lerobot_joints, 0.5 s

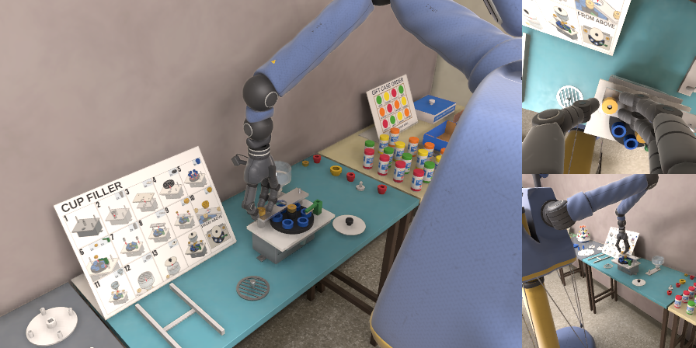R joints 110 21 -127 112 -57 7 -108, 685 -66 171, 0 0 -100, 25 -97 0, 31, tips 0 -28 176, 15 26 178, -15 26 178. Torso joints 793. Base. Camera -128 696 961, 62 -59 -52, -69 -72 -1
{"j1.pos": 110.2, "j2.pos": 21.1, "j3.pos": -127.0, "j4.pos": 111.8, "j5.pos": -56.6, "j6.pos": 7.1, "j7.pos": -107.7, "grip.pos": 21, "thumb_x.pos": 0.0, "thumb_y.pos": -27.7, "thumb_z.pos": 176.3, "index_x.pos": 15.2, "index_y.pos": 26.1, "index_z.pos": 178.2, "middle_x.pos": -15.2, "middle_y.pos": 26.2, "middle_z.pos": 177.8, "t1.pos": 792.5, "forward.pos": 0.0, "left.pos": 0.0, "turn_left.pos": 0.0}

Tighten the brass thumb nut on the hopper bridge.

{"j1.pos": 114.0, "j2.pos": 18.5, "j3.pos": -132.7, "j4.pos": 112.5, "j5.pos": -50.6, "j6.pos": 8.6, "j7.pos": -158.1, "grip.pos": 10, "thumb_x.pos": 0.0, "thumb_y.pos": -19.6, "thumb_z.pos": 176.3, "index_x.pos": 15.2, "index_y.pos": 16.2, "index_z.pos": 178.2, "middle_x.pos": -15.2, "middle_y.pos": 18.3, "middle_z.pos": 177.8, "t1.pos": 792.6, "forward.pos": 0.0, "left.pos": 0.0, "turn_left.pos": 0.0}
